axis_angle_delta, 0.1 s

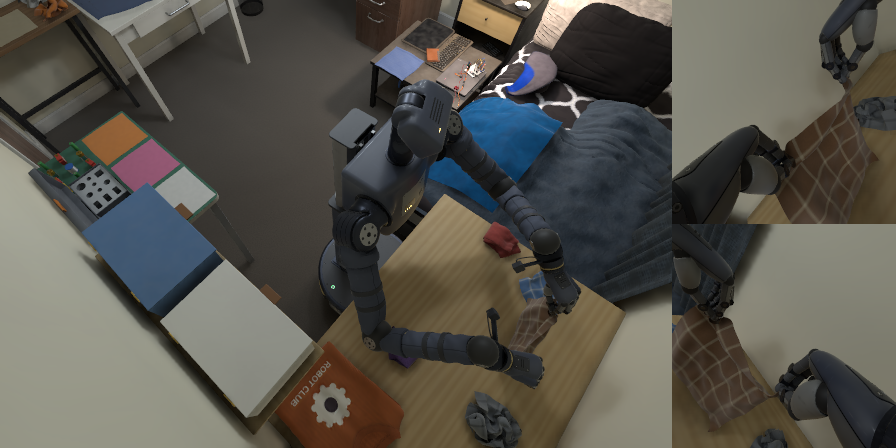R 633 -207 244, 28 13 -95, 87 39 31, 0, tips 14 52 119, 21 55 125, 4 54 124, -13 51 122, -27 53 109. L 632 1 227, 28 -13 -95, -85 42 -30, 0, tips 17 -52 120, 19 -58 126, 3 -53 124, -13 -50 121, -27 -51 109. Base. Camera 301 -566 1310, -29 33 -90, 79 62 -3

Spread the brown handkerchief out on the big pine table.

right position: 0.5 0.3 0.8; rotation: 0.33 -0.94 -0.05 1.6; thumb: 0.5 1.7 -0.9; index: -0.1 -1.6 -0.7; middle: 0.0 -0.7 -0.3; ring: 0.0 0.1 0.0; little: 0.0 0.0 0.0
left position: 0.6 0.6 1.8; rotation: -0.54 -0.76 0.37 1.4; thumb: 0.2 -1.9 -1.1; index: 0.1 2.1 -0.9; middle: 0.1 0.7 -0.3; ring: 0.0 0.1 0.0; little: 0.0 0.0 0.0
base: 0.0 0.0 0.0
